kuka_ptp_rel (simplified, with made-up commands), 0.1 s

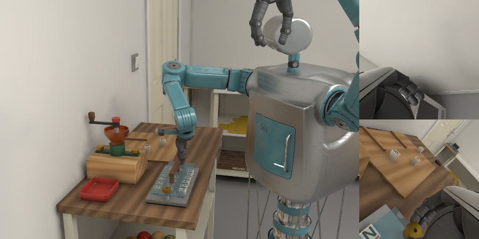R joints 106 32 -115 112 100 -104 -162, 378 -229 909, 0 0 -100, -51 -86 0, 21, tips 15 27 124, 24 64 125, 6 62 126. L joints 146 41 -73 70 -90 115 -150, 451 300 1406, 0 0 -100, -100 0 0, 45, tips 15 -17 124, 21 -77 125, 4 -77 125. Torso joints 283. Base. Camera 985 899 1471, -45 -84 -30, -89 47 1

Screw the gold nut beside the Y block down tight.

R: PTP_REL {A1 -0.82, A2 1.62, A3 0.88, A4 -2.92, A5 4.31, A6 1.57, A7 6.95}
R: GRIP(3.5)
R: SET_thumb({thumb_x 1.6, thumb_y 6.4, thumb_z -3.1})
R: SET_index({index_x -0.9, index_y -3.2, index_z -1.4})
R: SET_middle({middle_x -1.0, middle_y -4.2, middle_z -1.9})
L: PTP_REL {A1 0.03, A2 0.02, A3 0.03, A4 0.09, A5 0.03, A6 0.04, A7 0.07}
L: GRIP(44.7)
